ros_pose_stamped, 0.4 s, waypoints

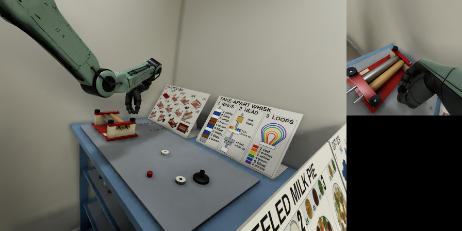R 617 271 132, -7 -22 -97, -20 96 -20, 17, tips 19 35 149, 31 71 151, 8 71 150, -13 52 68. Base. Camera 123 -541 370, 68 69 -25, 73 -68 13
pose: {position: {x: 0.6170, y: 0.2710, z: 0.1321}, orientation: {x: 0.096, y: -0.988, z: 0.107, w: 0.046}}
gripper: {position: 0.0170}
thumb: {thumb_x: 0.0192, thumb_y: 0.0349, thumb_z: 0.1487}
index: {index_x: 0.0314, index_y: 0.0712, index_z: 0.1507}
middle: {middle_x: 0.0080, middle_y: 0.0707, middle_z: 0.1496}
ring: {ring_x: -0.0134, ring_y: 0.0519, ring_z: 0.0676}
base: {forward: 0.0000, left: 0.0000, turn_left: 0.000}

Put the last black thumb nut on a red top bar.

pose: {position: {x: 0.5945, y: 0.3573, z: 0.1423}, orientation: {x: 0.295, y: -0.954, z: 0.046, w: 0.019}}
gripper: {position: 0.0019}
thumb: {thumb_x: 0.0212, thumb_y: 0.0514, thumb_z: 0.1441}
index: {index_x: 0.0294, index_y: 0.0602, index_z: 0.1467}
middle: {middle_x: 0.0074, middle_y: 0.0643, middle_z: 0.1470}
ring: {ring_x: -0.0134, ring_y: 0.0520, ring_z: 0.0676}
base: {forward: -0.0002, left: 0.0000, turn_left: 0.000}
